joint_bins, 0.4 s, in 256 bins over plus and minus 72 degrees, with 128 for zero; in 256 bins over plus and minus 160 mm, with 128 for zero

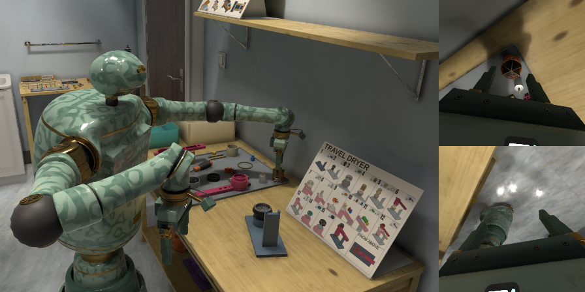R joints 116 69 -92 126 142 -120 97, 397 -300 218, 0 0 -100, 0 -100 0, 110. L joints 85 54 -72 51 114 -108 28, 572 525 87, 0 0 -100, -5 -100 0, 65. Torso joints 272. Base. Camera 664 -1049 792, -20 90 -38, 97 23 3

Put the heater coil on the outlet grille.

128 128 128 128 128 128 128 255 124 126 129 124 125 134 123 150 128 128 128 128
